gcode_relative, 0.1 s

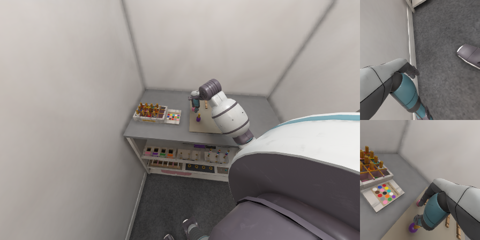R 568 -447 977, 1 0 -100, 94 -34 1, 18, tips 21 32 153, 23 85 156, 8 54 93. L 78 366 272, -48 25 -84, -86 9 51, 119, tips 22 14 152, 30 -130 154, 6 -130 154. Base. Head -32 49. Camera 102 -41 1540, 56 -35 -75, -52 -85 0

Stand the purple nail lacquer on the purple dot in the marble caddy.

T1 G91 G1 X-7.2 Y-5.8 Z-6.3 A-0.1 B-0.1 C-0.8 S18.7
